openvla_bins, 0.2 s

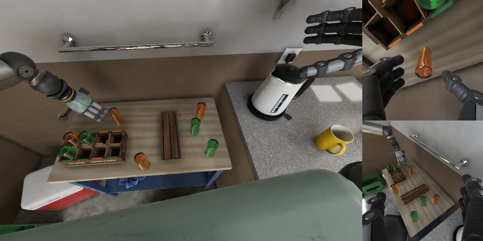R 264 -147 295, -79 -11 60, 45 -78 44, 126, tips 0 -75 145, 23 74 147, 0 74 147, -23 74 147. L -387 -38 682, 21 36 91, -83 -43 36, 65, tips 0 42 145, 23 -40 147, 0 -40 147, -23 -40 147. Base. Camera 708, 0 -55 -83

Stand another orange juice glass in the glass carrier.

128 128 128 128 128 128 255 128 128 128 128 128 128 128 128 128 128 128 128 144 110 145 129 123 123 129 128 128 128 128 128 128 128 128 128 128 128 128 128 128 128
